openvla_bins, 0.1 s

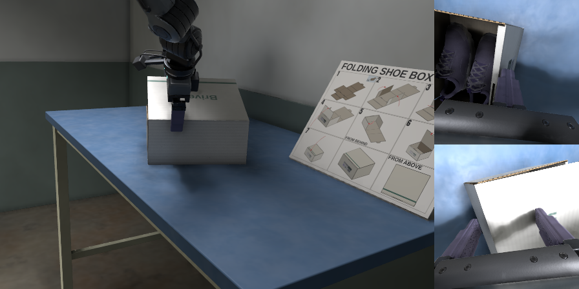R -102 -80 1030, -13 67 73, -12 -74 66, 94. L -129 -114 1229, 0 100 -7, -17 7 98, 0. Base. Camera 328, 5 -96 -26

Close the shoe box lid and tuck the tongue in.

128 127 129 128 128 128 254 133 123 133 136 126 128 4 128 128 128
